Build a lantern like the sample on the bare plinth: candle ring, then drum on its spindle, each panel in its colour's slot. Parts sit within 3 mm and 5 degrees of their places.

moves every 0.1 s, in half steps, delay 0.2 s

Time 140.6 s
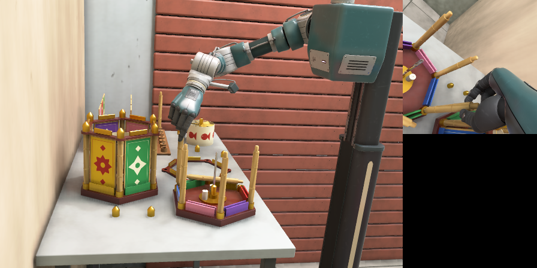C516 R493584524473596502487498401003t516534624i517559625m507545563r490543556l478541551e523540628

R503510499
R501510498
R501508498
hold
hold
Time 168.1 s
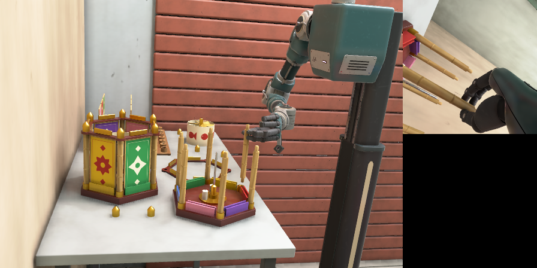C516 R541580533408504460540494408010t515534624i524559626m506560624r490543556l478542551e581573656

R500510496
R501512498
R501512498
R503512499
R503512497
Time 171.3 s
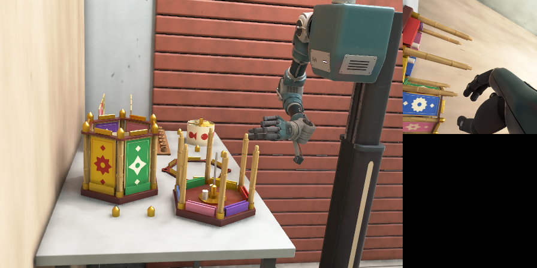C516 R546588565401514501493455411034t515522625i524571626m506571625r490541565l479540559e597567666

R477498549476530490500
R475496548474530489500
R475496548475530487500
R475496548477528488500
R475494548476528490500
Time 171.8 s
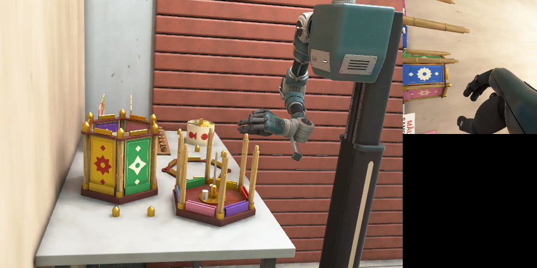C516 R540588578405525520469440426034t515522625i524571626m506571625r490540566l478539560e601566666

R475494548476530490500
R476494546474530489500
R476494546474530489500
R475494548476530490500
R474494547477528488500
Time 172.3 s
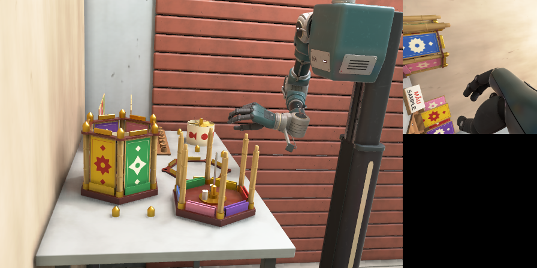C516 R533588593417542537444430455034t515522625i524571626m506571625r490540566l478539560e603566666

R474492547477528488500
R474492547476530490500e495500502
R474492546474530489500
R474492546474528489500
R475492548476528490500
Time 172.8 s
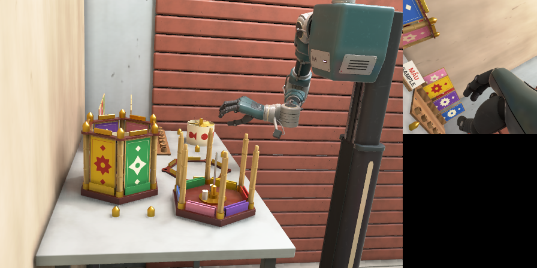C516 R527587606433559545429430486034t515522625i524571626m506571625r490540566l478539560e603566666

R476492551476530490500
R475492550477530488500
R475492550475528487500
R476494551476528490500e487496505
R478494553476530490500
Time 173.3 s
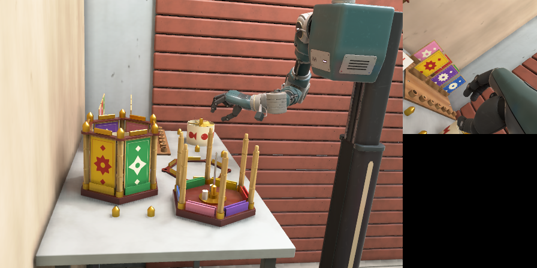C516 R521586619452575545423439520034t515522625i524571626m506571625r490540566l478539560e602566666

R477494555476530490500
R477496555474528489500
R479498556476528490500
R480498559476528490500e491496505
R481500561477530488500e490496504
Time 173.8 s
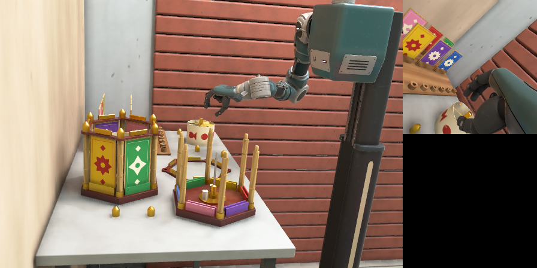C516 R516586632468587537426453548034t515522625i524571626m506571625r490540566l478539560e600566667

R482502564477530488500e492496503
R482506564476528490500e494500500
R481508566474528489500e494502500
R482512568474528489500e493504497
R484520569476530490500e492504494
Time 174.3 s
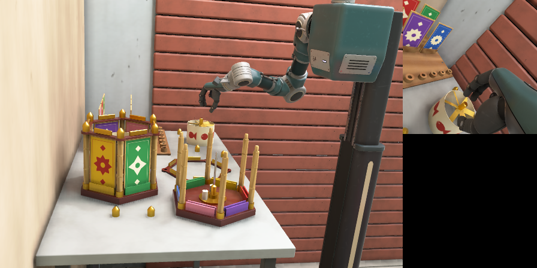C516 R511587648486596523438473574034t515522625i524571626m506571625r490540566l478539560e598566667

R487530566476528490500
R489542556478526491500
R491548542480524490500
R498534521490516494500
R500512504496506498500
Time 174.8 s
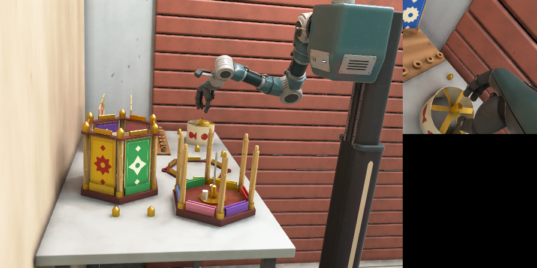C516 R507597664500600502459499591034t515522625i524571626m506571625r490540566l478539560e595568664

R503500499
hold
R503500499t500503500i500495500m500498501
R503510499502500501500t500506500i500493500m500496501
R503522499i500493499m500495500
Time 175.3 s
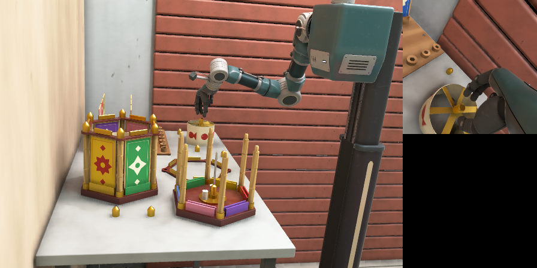C516 R507598665501600500461501592034t515522625i524571626m506571625r490540566l478539560e595569664

R504530500502500501500t500505500i500493500m500494500
R504528500t500505500i500494500m500494500
R503522499i500495500m500495500
R501514498t500504500i500493500m500494500
R501506498t500505500i500494500m500494500
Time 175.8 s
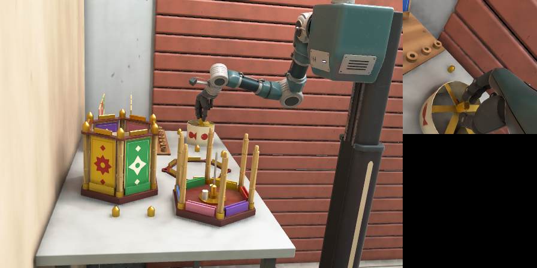C516 R507604665501600501461500592017t515530625i524560626m506563626r490540566l478539560e597570662

Rt500505500i499493500m500494500
Rt500503499i499497499m500498499
Rt500508497i498495497m500497497r500500498l501500499
Rt501514495i498493497m499495497r500500497l501500497
Rt502516495i498493497m499494497
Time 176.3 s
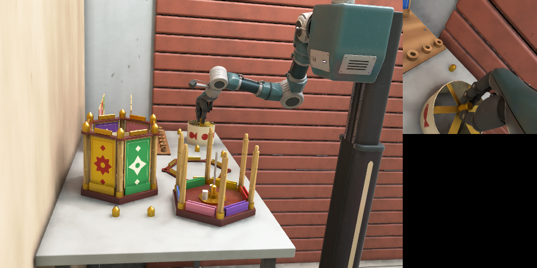C516 R507606665500600501461499592009t515532625i524555626m506558626r490540566l478539560e597570662

Rm499493497r500500497l501501497
Ri498492497r500500497l501501497
R503496499
R503494499r500500497l500500498
R501490498
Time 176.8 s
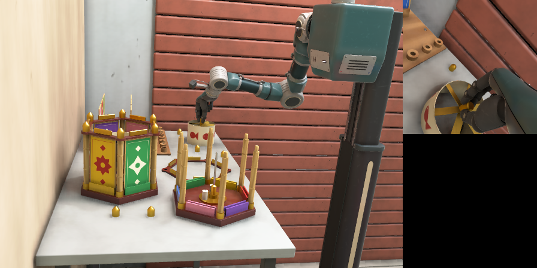C516 R507606665501600501461500592007t514535624i524555626m506558625r490540561l479540555e597570662

R502482496r500501497l500500498
R500462496501496503500e496488516
R499444491501492503500e491484520
R491436475500486500500r500501498l500501499e477484519
R479438452500478500500
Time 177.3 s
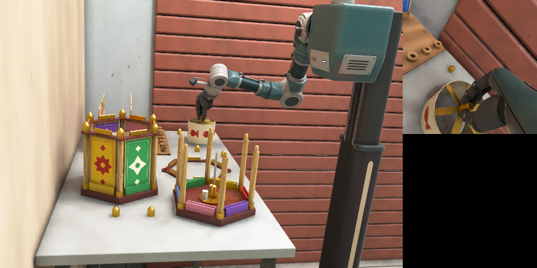C516 R507599665499600501459499591007t514535624i524555626m505558625r490541558l479540552e596568664

R467450430500472500500
R462464415501470498500r500501499l500501499
R459476407500468500500
R457482406500466500500
R458484404498464499500
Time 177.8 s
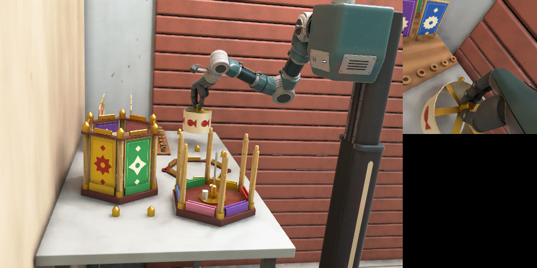C516 R499588647500600502439499579007t514535624i524555626m505558625r490542556l478542551e584568663

R460484405498462499500
R462480406499460502500e448498478
R464474405499460502500e447496478
R470466407499462502500e445494475
R473464409498462499500
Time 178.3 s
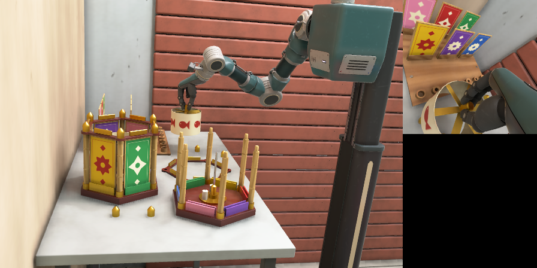C516 R488583623499600501416499554007t514535624i524555626m505558625r490542556l478542551e569568656

R479460411498460499500
R484456413499460502500
R493454414499460502500
R500454413498462499500
R506456414498462499500
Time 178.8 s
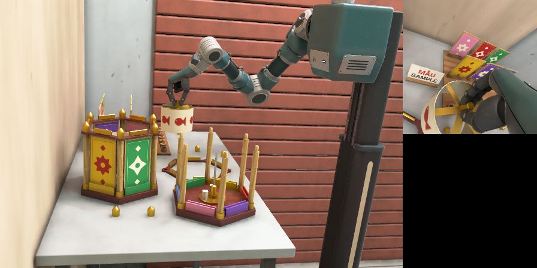C516 R483574603499600501403499526007t514535624i524555626m505558625r490542556l478542551e556567648

R512456414500460500500
R519456415499460502500
R524458412499460502500
R528462414498462499500
R532462414498462499500
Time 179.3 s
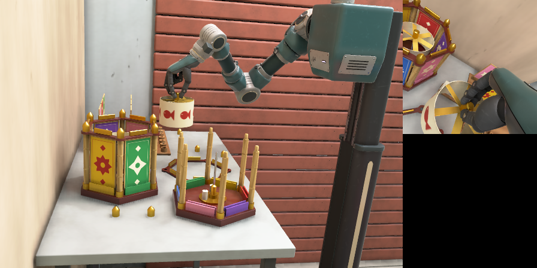C516 R486562579498600500401499487007t514535624i524555626m505558625r490542556l478542551e546564638

R535464413500462500500
R539466412500460500500
R542470411500460500500
R544472410498460499500
R547474409498462499500
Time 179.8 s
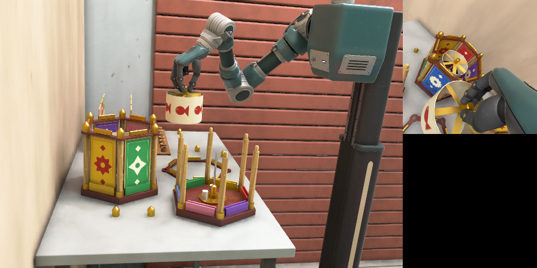C516 R495553557499600500411499454007t514535624i524555626m505558625r490542556l478542551e538561626

R548476407500462500500e468472456
R550480408500464500500e457454478
R551486409500464500500e453440489
R553498410498466499500e461448484
R553510410498468499500e467454480
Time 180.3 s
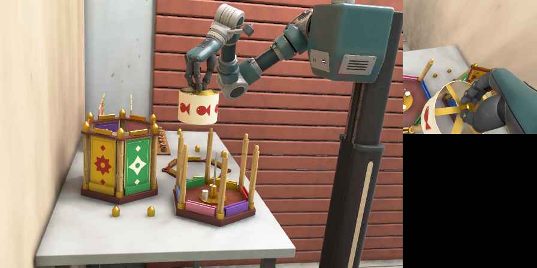C516 R507548534499600500431499428007t514535624i524555626m505558625r490542556l478542551e529552616

R548528418498470499500e476462485
R539546434498474499500e490484492
R525570461498478499500e511516505
R515590480498484499500e523538516
R505600493
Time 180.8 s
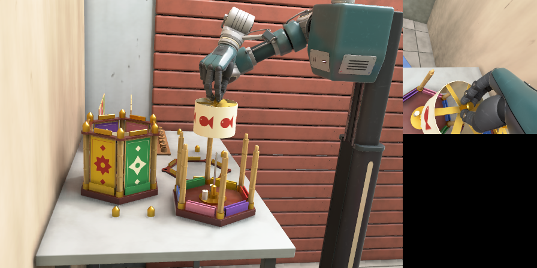C516 R517555517499600500450499414007t514535624i524555626m505558625r490542556l478542551e524546612

R503600499
R503586499
R503568499
R503538499
R503514499
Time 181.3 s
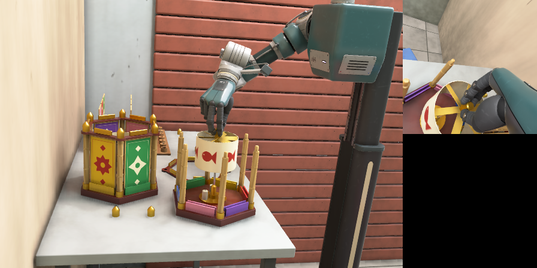C516 R518578515500600499454499411007t514535624i524555626m505558625r490542556l478542551e531556617

hold
hold
R503500497
R504504495497500501500
R504508495
R503510497497500503500
